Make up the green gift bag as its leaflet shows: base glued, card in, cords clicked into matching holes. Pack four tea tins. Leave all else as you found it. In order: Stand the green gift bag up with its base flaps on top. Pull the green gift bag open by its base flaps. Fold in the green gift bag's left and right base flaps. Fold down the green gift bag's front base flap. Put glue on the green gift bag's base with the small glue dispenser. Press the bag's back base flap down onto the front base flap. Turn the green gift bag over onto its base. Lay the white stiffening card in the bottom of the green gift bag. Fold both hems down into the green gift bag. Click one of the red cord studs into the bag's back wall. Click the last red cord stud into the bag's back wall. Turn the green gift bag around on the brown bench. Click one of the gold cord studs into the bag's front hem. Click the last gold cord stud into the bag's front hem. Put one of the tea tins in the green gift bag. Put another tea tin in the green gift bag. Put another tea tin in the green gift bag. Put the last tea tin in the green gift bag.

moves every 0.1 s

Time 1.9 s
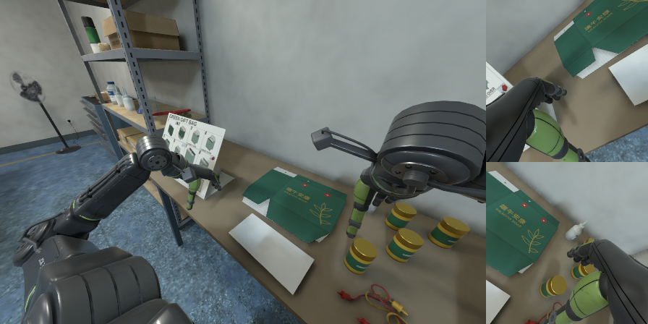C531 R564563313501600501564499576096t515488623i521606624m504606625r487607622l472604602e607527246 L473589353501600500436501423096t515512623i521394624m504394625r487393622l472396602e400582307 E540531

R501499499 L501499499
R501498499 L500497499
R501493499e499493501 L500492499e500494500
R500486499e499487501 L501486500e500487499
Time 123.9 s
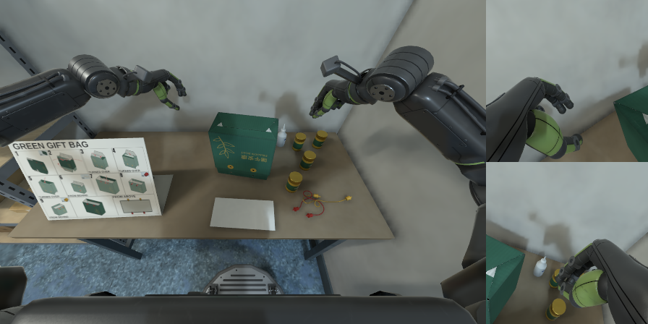C550 R559568361479595521518482597000t515543623i524551625m506550625r490542560l478540555e622560286 L450568380534589530483537409041t515481624i523426626m506426625r490460566l478461559e384543283 E500550

hold
hold
hold
B500500499
B501503492
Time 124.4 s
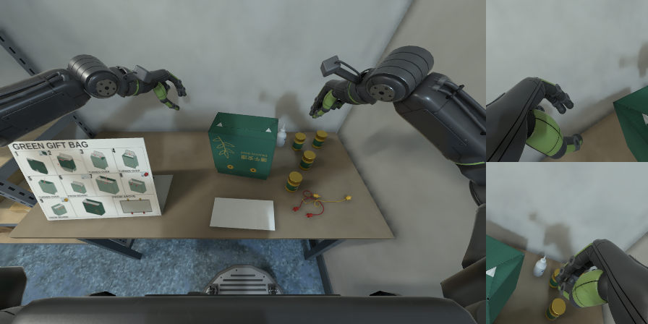C550 R559568361479595521518482597000t515543623i524551625m506550625r490542560l478540555e621560287 L450568380534589530483537409041t515481624i523426626m506426625r490460566l478461559e383543283 E500550

L501499498 B503508477
B504514461
B506518449
B508521440
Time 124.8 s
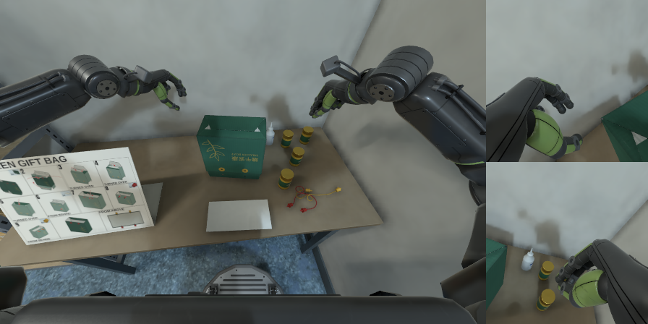C550 R558568361479595521518482597000t515543623i524551625m506550625r490542560l478540555e621560289 L450568380534589530483537409041t515481624i523426626m506426625r490460566l478461559e383543280 E500550

B508523433
B508523432
B508522435
B507520442
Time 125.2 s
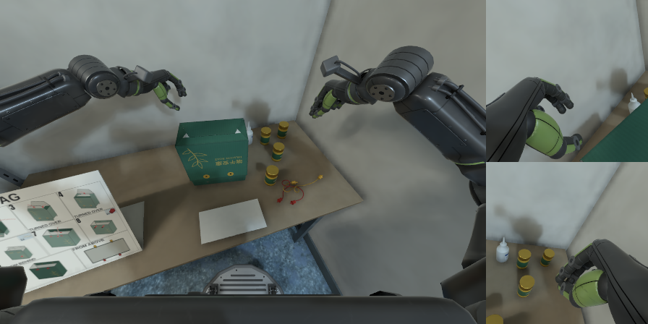C550 R559568361479595521518482597000t515543623i524551625m506550625r490542560l478540555e622560289 L450569380534589530483537409041t515481624i523426626m506426625r490460566l478461559e384543280 E500550

B506517452
R501499498 B504512466
B502506482
hold
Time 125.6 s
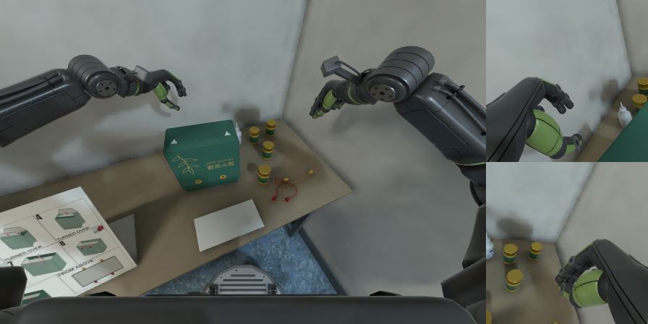C550 R559568361479595521518482597000t515543623i524551625m506550625r490542560l478540555e622560286 L450569380534589530483537409041t515481624i523426626m506426625r490460566l478461559e384543283 E500550

hold
hold
hold
hold
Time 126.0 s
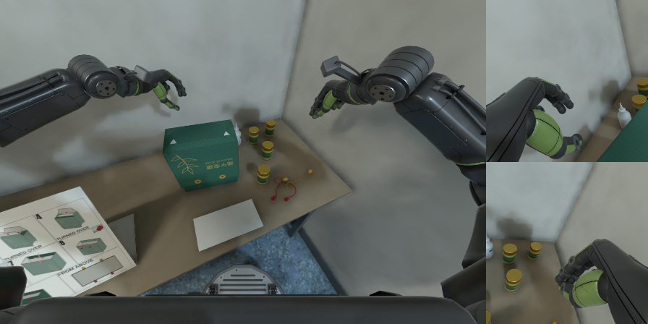C550 R559568361479595521518482597000t515543623i524551625m506550625r490542560l478540555e621560286 L450568380534589530483537409041t515481624i523426626m506426625r490460566l478461559e383543283 E500550

R495503500497504502500t501500500 L498488499496494497500t500506500i500494500m500494500
R492507501494509504500t500492501i501506501m501507501r500499502l501500501 L498477499492488494500t500509500i500491500m500491500
R491508501493510505500t500478502i502517502m501522502r500498503l501499503 L497474497491486494500
R491508501493510505500t500471502i502531501m501526501r500499505l500499504 L496478495491485494500
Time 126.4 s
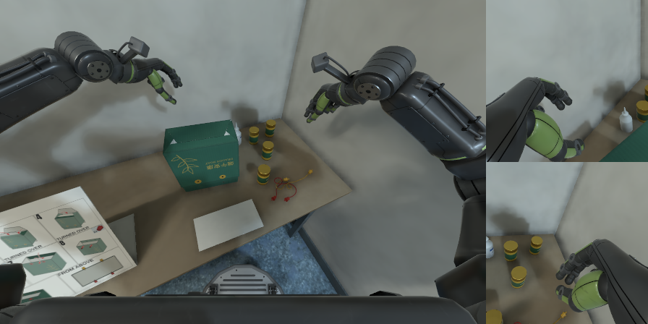C550 R555572361475596516530492595017t515530624i525561627m507563627r490540562l479540556e618561290 L449560379536589526502527404057t515489624i523417626m506417625r490460566l478461559e385540284 E500550

R491508501493510505500t500474500i499526499m500525499r500500504l500499504 L494484493491485494500
R491508502493510505500t500485500m500515499r500500502l500500502 L493490491491486494500
R491509502493510504500i498506499r500500501 L493494490491486494500
R491509501493510504500 L493495490491486494500
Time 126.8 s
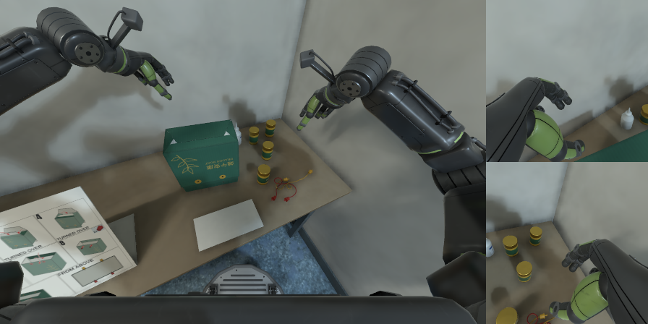C550 R551576362470595509545505589057t515510625i524583625m507583626r490540566l479539559e613562296 L446557376540589522525512404058t515490624i523417626m506417625r490460566l478461559e385537284 E500550

R490508501493510505500 L492497489490486494500
R491508501493510505500 L492498489490486494500e500493498
R491508501493510505500 L491498488491486493500e500492497
R491508501493510505500 L491498487491486494500
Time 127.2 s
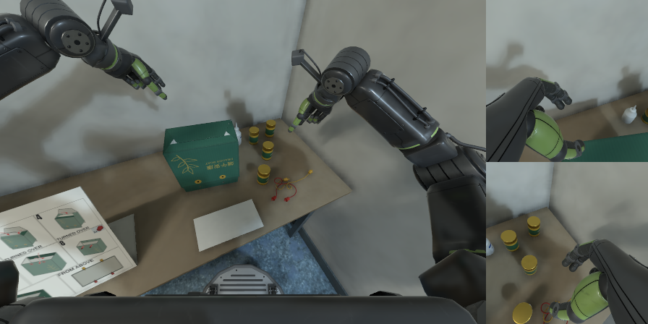C550 R546580363463593504557519580058t515510625i524583626m507583626r490540566l479539559e607564300 L442556371545588518546495411058t515490624i523417626m506417625r490460566l478461559e385534283 E500550

R491508501493509505500 L491499486490486494500
R491508502493510505500 L491499487491486494500
R492509501493510505500e491497507 L491499487491487494500
R491509501493510505500e493494506 L491499487490487494500
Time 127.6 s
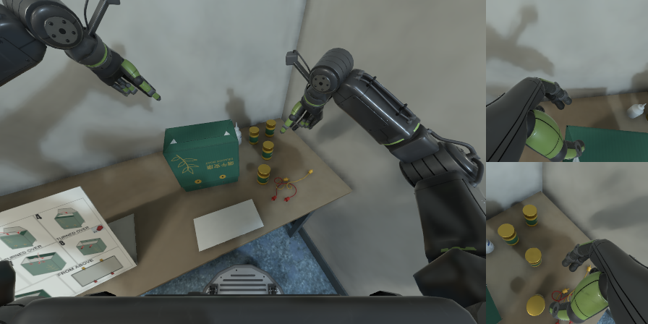C550 R542584364456590500566532568058t515510625i524583626m507583626r490540566l479539559e603565304 L438556365550585515562477425058t515490624i523417626m506417625r490460566l478461559e385533281 E500550

R492508501493510505500e492496506 L491499487490486494500
R491508501493510505500e492495506 L491499487491486494500
R491509501493510505500e493496505 L490499487491486493500
R492508501493510505500e492499505 L490499487490486493500
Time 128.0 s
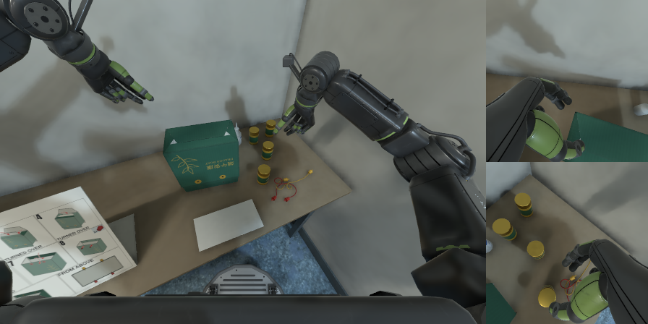C550 R537588365449586497572544553058t515510625i524583626m507583626r490540566l479539559e599563306 L434556360555582515573461444058t515490624i523417626m506417625r490460566l478461559e384532280 E500550

R492509501493509505500 L491500487490486494500
R492509501493510505500 L492501487491486494500
R491509501493510505500e491500505 L493504488491486494500
R491509501493510505500e493497504 L493507489490486494500
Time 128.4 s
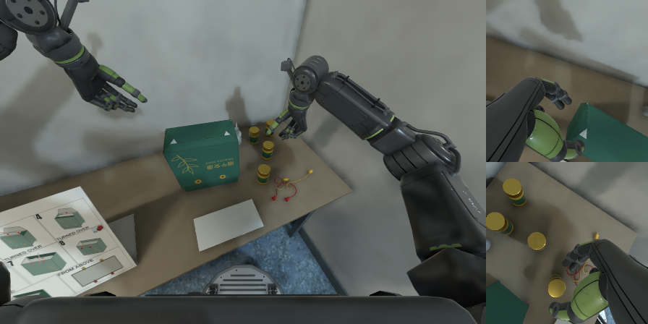C550 R533592366442581496575555536058t515510625i524583626m507583626r490540566l479539559e596563308 L430558355560579515578447467058t515490624i523417626m506417625r490460566l478461559e383532278 E500550

R492508501494510505500e493498504 L494511490490486494500
R492509500493510505500e491504504 L495515491491486494500
R492508500493509505500 L496515493491487494500
R492508501493509505500 L497514494491487493500
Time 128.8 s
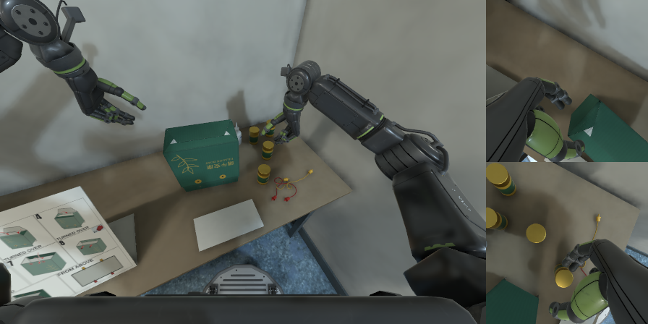C550 R529596367435576497574564519058t515510625i524583626m507583626r490540566l479539559e592564310 L428564352564575517576436493058t515490624i523417626m506417625r490460566l478461559e382534278 E500550

R492509501493510505500 L499515495491486493500
R492509501493510505500 L499516496490486494500
R492509500493510505500 L499518496490486494500
R492509500493510505500 L500519497491486494500
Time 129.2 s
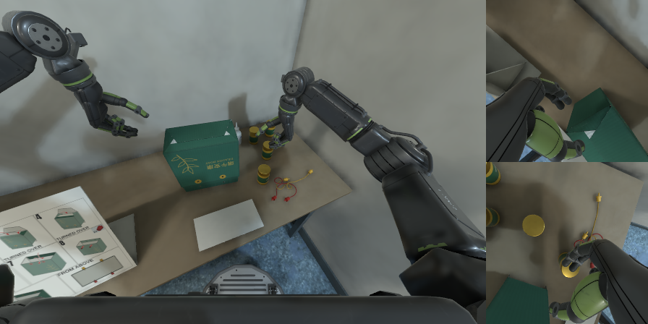C550 R525601367429571499571571499058t515510625i524583626m507583626r490540566l479539559e588568311 L427572351567571521568429519058t515490624i523417626m506417625r490460566l478461559e382537278 E500550

R492508500494510505500 L500520497491486494500
R492508500494510505500 L500521497491486494500
R492509500493510505500 L500523498491486493500e500505502
R491509501493510505500 L501525498491486493500
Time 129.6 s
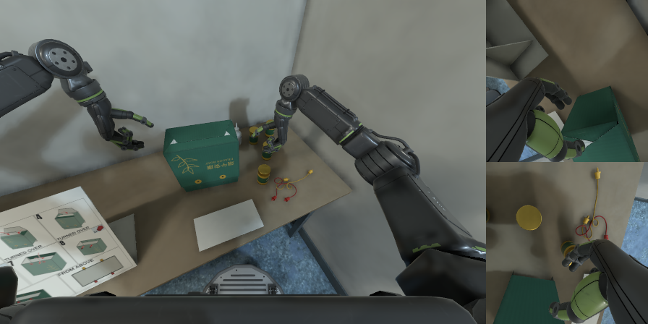C550 R520605368424565503564575481058t515510625i524583626m507583626r490540566l479539559e585571311 L427582351569567526554427542058t515490624i523417626m506417625r490460566l478461559e381540278 E500550

R492509501493510505500 L501524498491486494500
R492509500493510505500 L501525498490486494500
R492508500493510505500 L501524498491486494500
R491509500493509505500 L501524498491486494500
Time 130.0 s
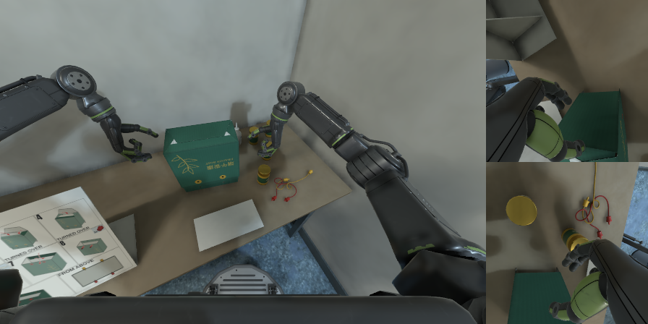C550 R516609369420560508554576464058t515510625i524583626m507583626r490540566l479539559e581574311 L427594350569565531536431563058t515490624i523417626m506417625r490460566l478461559e381544279 E500550

R491509500494509505500 L501524498491487493500
R492508500494510505500 L501525498491486493500
R492508500493510505500 L501525498491486494500
R491509500493510506500 L501525498491486494500
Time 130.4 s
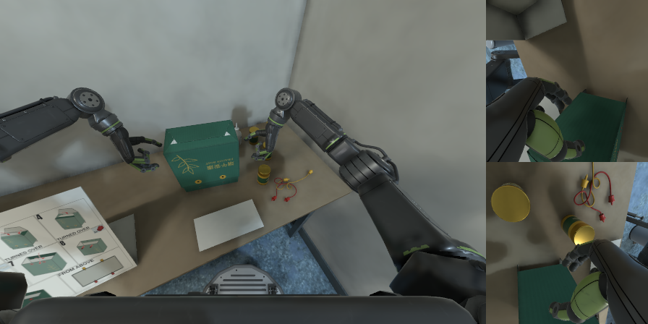C550 R512613370418555514541575449058t515510625i524583626m507583626r490540566l479539559e578578311 L427605350569563537514439578058t515490624i523417626m506417625r490460566l478461559e381549280 E500550

R491509500493510505500 L501524498491486494500
R492509500493510505500 L501524498491486494500
R491508500493510505500 L501524498491486494500
R492508500494509505500 L501523498491487494500e503508504
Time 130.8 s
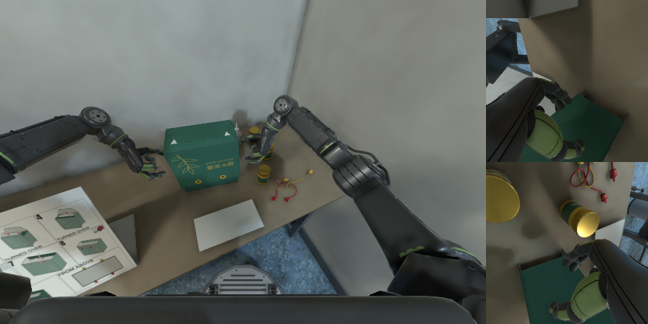C550 R507618371416550521527572435058t515510625i524583626m507583626r490540566l479539559e575581310 L427617350566562543491450586058t515490624i523417626m506417625r490460566l478461559e382555280 E500550

R496504500496506503500 L501514498495492496500
hold
R501498498 L501498498500500500500
hold
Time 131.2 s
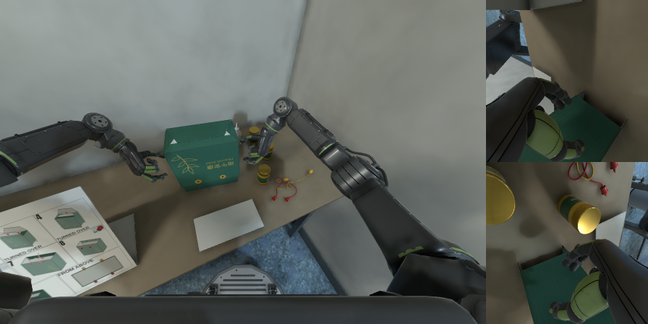C550 R507618371416549523523570433058t515510625i524583626m507583626r490540566l479539559e574583310 L427619350566561544486453587058t515490624i523417626m506417625r490460566l478461559e382555281 E500550

hold
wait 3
L502498500
hold
R501499499
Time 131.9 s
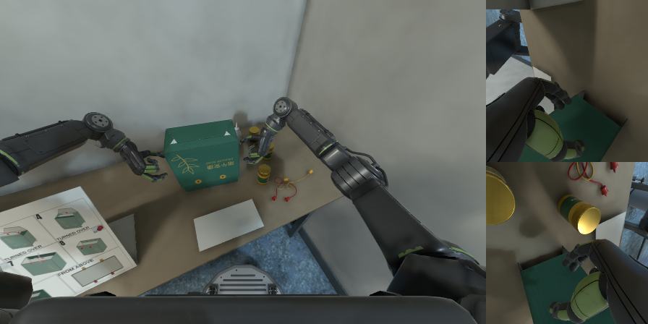C550 R507618371416549523523570433058t515510625i524583626m507583626r490540566l479539559e574583310 L427619351566561544486453587058t515490624i523417626m506417625r490460566l478461559e382555281 E500550

L501499499
hold
R500501499 L502501499
R495515499500500501500 L509513503
R489528500 L515525508
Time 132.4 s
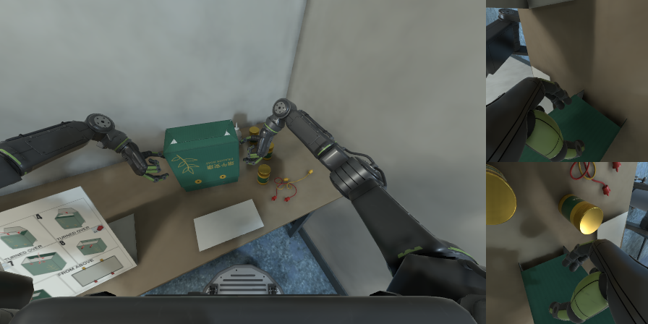C550 R505621371416549523523570433058t515510625i524583626m507583626r490540566l479539559e573584310 L429621351566561544486453587058t515490624i523417626m506417625r490460566l478461559e383556283 E500550

R488522499 L515519507
R490507498 L512506504
R495500497 L508499500
hold
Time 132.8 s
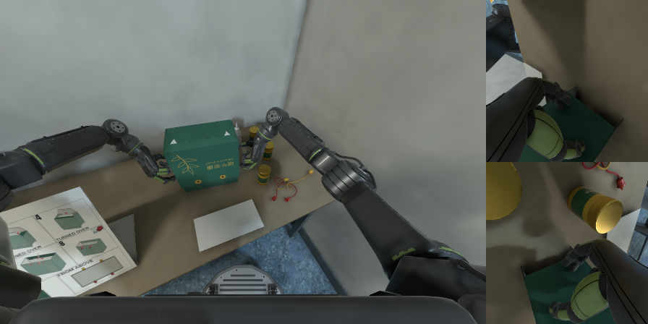C550 R501627371416549523523570433058t516510625i524583626m507583626r490540566l479539559e569586309 L434627354566562544486453587059t516490624i523417626m506417625r490460566l478461559e386559286 E500550

hold
Lt499500500
Rt499500500
R500498499
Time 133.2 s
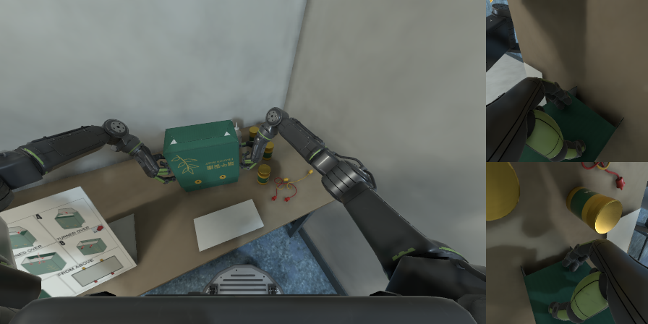C550 R501627371416549523523570433058t516510625i524583626m507583626r490540566l479539559e569586309 L434627354566561544486453587059t516490624i523417626m507417625r490460566l478461559e386559286 E500550

Rt499501500m499501500 Lt498500500m500500501
Rt499501499
R500498499t498500499m499501499 Lt498499500
hold
Lm499499500
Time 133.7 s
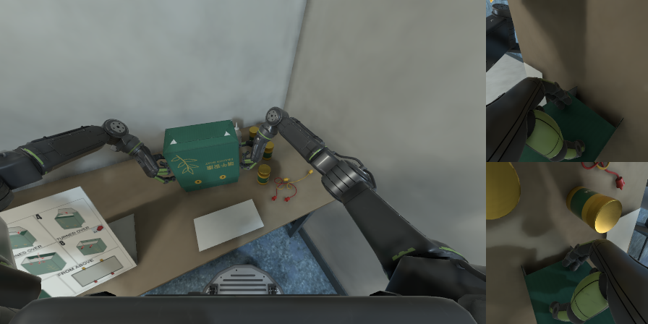C550 R501627371416549523523570433058t515510624i524583626m506584625r490540566l479539559e569585309 L434627354566561544486453587058t515490624i523417626m506416626r490460566l478461559e386559286 E500550

Rm500499500
hold
R499499498 L503499499
R498499498 L504499500
Rm500499501
R497498498 Lt499500500
Rt498500501 L504499499m500501500
R496493497 L505493500
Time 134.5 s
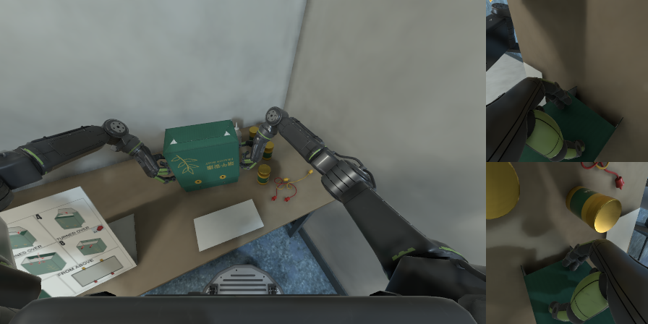C550 R501627371416549523523570433058t516511624i524583626m507584625r490540566l479539559e569585309 L434626354565562544486453587058t516490624i523417626m507416625r490460566l478461559e386559286 E500550

R496484497501500501500t497499501m499499501 L506483500t498500500
R496471497 L506470500
R497460497t496499500 L505459500t497501500
R497463497502499502500t495499499m498499500 L505462500502501499500m498501500
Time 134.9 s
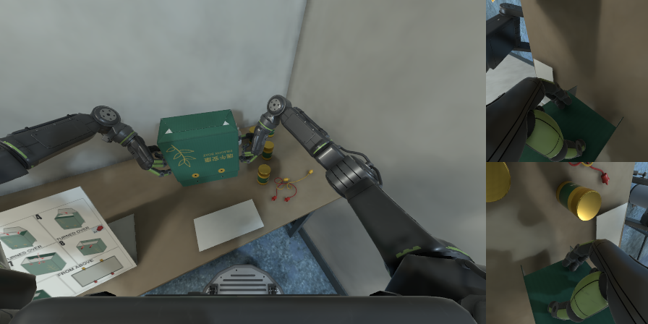C550 R501614371416549524522571433058t517510625i524583626m507583626r490540566l479539559e571582311 L434613354565562544486453587058t516489624i523417626m507416625r490460566l478461559e384555284 E500550

R497477498505498504500 L505477499506502497500t496501500
R497487498506497505500 L504487499508503496500
R497491498507496506500 L504490500509503495500
R497493498508496506500t495500500 L505492500509503495500m498501500
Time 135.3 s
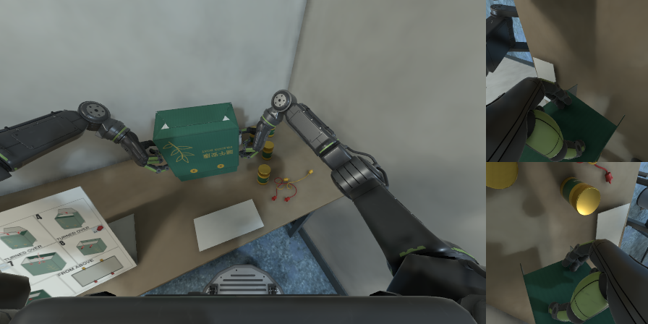C550 R501608371412541524520578441059t516510624i524583626m506583625r490540566l479539559e574582310 L434608354570553548486443581058t515490624i523417626m507416625r490460566l478461559e382553280 E500550

R497496498507496505500 L505496499509504496500t496501500
R497498497507496505500t494500500m499500501 L505498499509504497500m498501501
R497498498508496506500 L505498499509504497500
R497499498508495505500 L505498499509504496500
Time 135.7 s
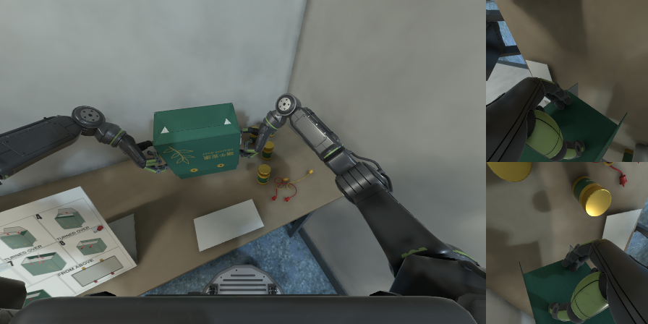C550 R501608371408532523517586451058t515510625i524583626m506583625r490540566l479539559e578585308 L433607353575543551488434574059t514490625i523417626m506417625r490460566l478461559e379554276 E500550

R497500498507495505500 L505499499509504496500t497500500
R497500498507495505500t495501499m500501500 L505499499509504497500t498500500
R497500498508496505500t495501499 L505499500510505497500
R497499498508496504500 L505499500510505497500
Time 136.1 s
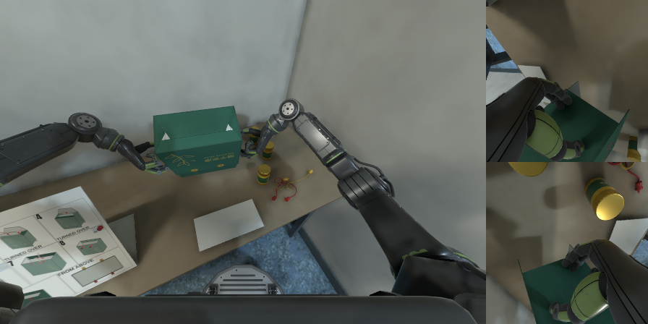C550 R501608371405523521514591462059t514510624i524583626m506583625r490540566l479539559e580588306 L433607353580532551489424564058t514490625i523417626m506417625r490460566l478461559e378556273 E500550

R497500498508495504500 L505499499509504497500
R497500498508495504500 L505499499509504497500t499500500
R497500498508495504500t496501500 L505499500509505498500
R497500498508495504500 L505499500509505498500t501500500m500500501
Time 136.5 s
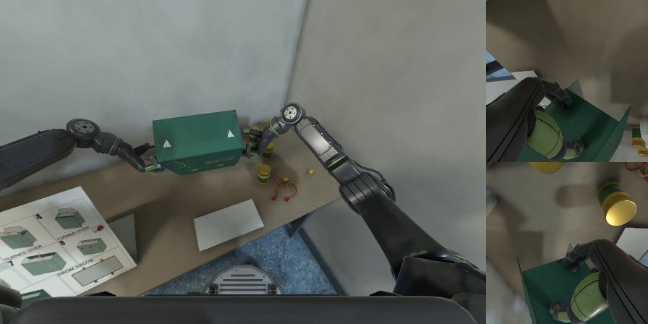C550 R501608371403515516510596473059t514510624i524583626m506583625r490540566l479539559e581591304 L433607353584523550490417554058t513490625i523417626m506416625r490460566l478461559e377557270 E500550

R497500498508495504500 L505499500508505498500
R497500498508495503500 L505499499508505498500m500501500
R497500499508495503500 L505499499509505498500t501501500
R497500499508495503500m500500501 L505499500509505498500
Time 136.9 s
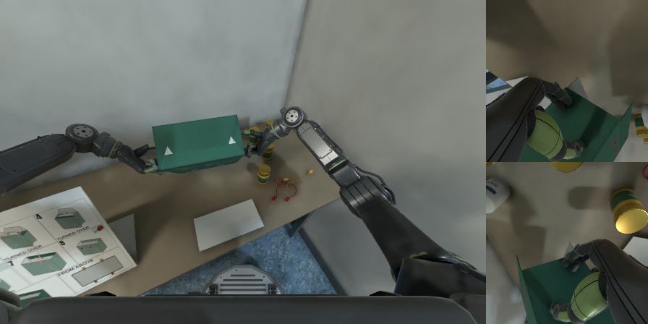C550 R501608371401509511507599485058t514510624i524583626m506584625r490540566l479539559e582593302 L434608353588515546492410544058t514490624i523417626m506416625r490460566l478461559e376559269 E500550

R497500498508495503500t497501501 L504499500509505498500t502501500
R497500498508495503500t498501501 L505499500509505499500
R497499499508495503500m501501501 L505498500508505499500
R497499499508495503500 L505498499508505499500
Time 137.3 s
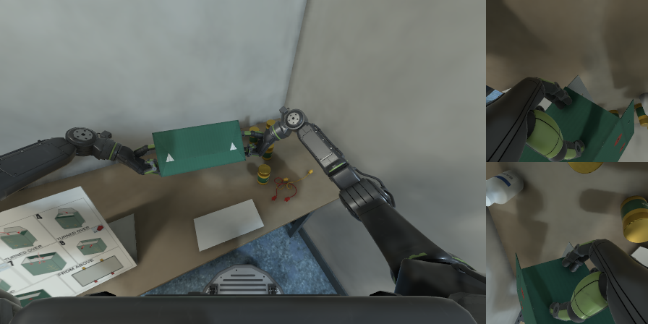C550 R501608371400503505503600497058t514510625i524583626m506583626r490540566l479539559e582594301 L434608353591508540494406533059t514490624i523417626m506416625r490460566l478461559e376560268 E500550

R497500498508495503500t499500500m501500500 L505499499509505499500
R497500498508494502500t501504499i500497500m500497499r500500499l500500499 L505498500509505499500t502500500
R497499499509494502500t501506499m499496499r500500497l500500497 L505498500508506499500
R497499499509495502500l501500497 L505498500508506500500
